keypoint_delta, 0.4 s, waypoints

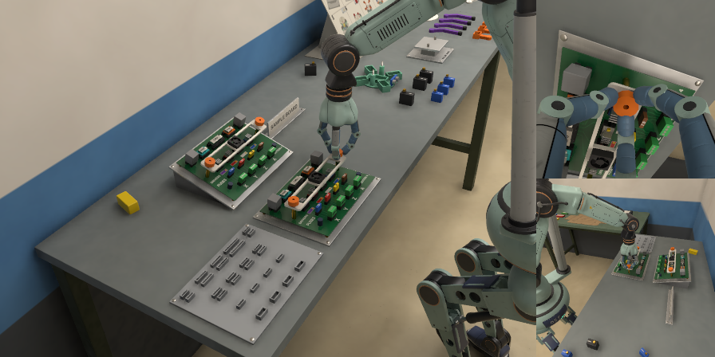R 129 751 1143, 0 100 -1, 73 0 -69, 18, tips 0 -17 146, 15 8 147, -15 9 146. Base. Camera 820, -3 59 81, 100 6 0

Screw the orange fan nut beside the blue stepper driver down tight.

R499499500533500507470499492t500525485i468483476m531482476 B500500500
